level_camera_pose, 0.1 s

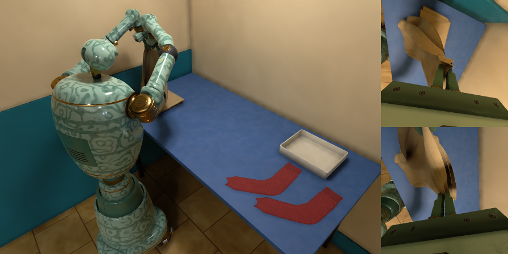R -194 562 1491, 21 94 27, 71 -34 62, 5. L -281 559 1590, 30 94 18, 69 -34 63, 8. Base. Camera 1778, -2 61 80, 100 4 0
R451640623521594527571466562005 L430640647530594518569466563008 B500500500

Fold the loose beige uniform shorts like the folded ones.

R451638622522594527571465562000 L429638647532593517569465564004
